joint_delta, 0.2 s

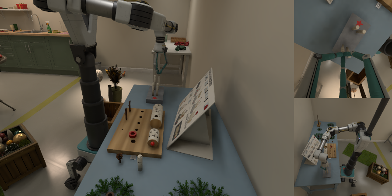R joints 79 -9 -98 73 -99 80 73, 402 239 140, 0 0 -100, -99 -17 0, 0, tips 0 -6 199, 5 3 200, -5 3 200. Torso joints 483. Base. Camera 649 -829 511, -26 85 -46, 95 30 1

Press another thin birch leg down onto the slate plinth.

R500501500499500499498501t500504499i494497498m506497497 B500500500
